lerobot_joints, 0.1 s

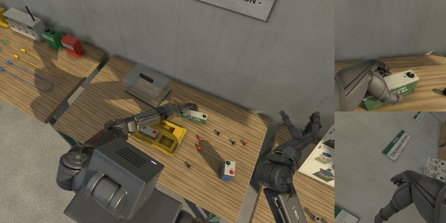R joints 31 68 3 138 24 -72 148, 496 -331 602, 89 43 13, 44 -90 -4, 81, tips 13 -10 103, 18 89 104, 3 90 105, -11 90 102, -24 88 86. L joints 48 13 -63 50 48 -20 56, 668 16 53, 12 -65 -75, -99 -15 -3, 54, tips 13 -7 105, 18 -73 105, 3 -73 105, -10 -73 102, -22 -71 93. Torso joints 830. Base. Camera 24 -142 1187, 45 23 -86, 46 -89 0
{"right_j1.pos": 31.2, "right_j2.pos": 68.2, "right_j3.pos": 3.2, "right_j4.pos": 138.1, "right_j5.pos": 23.7, "right_j6.pos": -71.6, "right_j7.pos": 148.2, "right_grip.pos": 100, "right_thumb_x.pos": 12.5, "right_thumb_y.pos": -10.4, "right_thumb_z.pos": 103.3, "right_index_x.pos": 17.8, "right_index_y.pos": 89.0, "right_index_z.pos": 104.3, "right_middle_x.pos": 3.3, "right_middle_y.pos": 89.6, "right_middle_z.pos": 105.3, "right_ring_x.pos": -10.6, "right_ring_y.pos": 89.9, "right_ring_z.pos": 102.2, "right_little_x.pos": -23.7, "right_little_y.pos": 87.8, "right_little_z.pos": 85.8, "left_j1.pos": 47.7, "left_j2.pos": 13.2, "left_j3.pos": -63.4, "left_j4.pos": 49.7, "left_j5.pos": 47.9, "left_j6.pos": -19.6, "left_j7.pos": 56.1, "left_grip.pos": 66, "left_thumb_x.pos": 12.8, "left_thumb_y.pos": -6.7, "left_thumb_z.pos": 104.7, "left_index_x.pos": 18.0, "left_index_y.pos": -72.8, "left_index_z.pos": 105.0, "left_middle_x.pos": 3.4, "left_middle_y.pos": -72.9, "left_middle_z.pos": 105.5, "left_ring_x.pos": -10.3, "left_ring_y.pos": -72.6, "left_ring_z.pos": 102.0, "left_little_x.pos": -22.0, "left_little_y.pos": -70.8, "left_little_z.pos": 92.8, "t1.pos": 829.7, "forward.pos": 0.0, "left.pos": 0.0, "turn_left.pos": 0.0}

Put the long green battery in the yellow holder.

{"right_j1.pos": 31.2, "right_j2.pos": 68.2, "right_j3.pos": 3.2, "right_j4.pos": 138.1, "right_j5.pos": 23.7, "right_j6.pos": -71.6, "right_j7.pos": 148.1, "right_grip.pos": 100, "right_thumb_x.pos": 12.5, "right_thumb_y.pos": -10.3, "right_thumb_z.pos": 103.3, "right_index_x.pos": 17.8, "right_index_y.pos": 89.0, "right_index_z.pos": 104.3, "right_middle_x.pos": 3.3, "right_middle_y.pos": 89.6, "right_middle_z.pos": 105.3, "right_ring_x.pos": -10.6, "right_ring_y.pos": 89.9, "right_ring_z.pos": 102.2, "right_little_x.pos": -23.7, "right_little_y.pos": 87.8, "right_little_z.pos": 85.8, "left_j1.pos": 47.7, "left_j2.pos": 13.2, "left_j3.pos": -63.3, "left_j4.pos": 49.7, "left_j5.pos": 47.5, "left_j6.pos": -19.6, "left_j7.pos": 56.4, "left_grip.pos": 44, "left_thumb_x.pos": 12.8, "left_thumb_y.pos": -16.3, "left_thumb_z.pos": 104.7, "left_index_x.pos": 18.0, "left_index_y.pos": -61.5, "left_index_z.pos": 105.6, "left_middle_x.pos": 3.4, "left_middle_y.pos": -62.7, "left_middle_z.pos": 105.5, "left_ring_x.pos": -10.3, "left_ring_y.pos": -61.8, "left_ring_z.pos": 102.0, "left_little_x.pos": -23.4, "left_little_y.pos": -75.8, "left_little_z.pos": 91.0, "t1.pos": 829.6, "forward.pos": 0.1, "left.pos": 0.2, "turn_left.pos": 0.0}
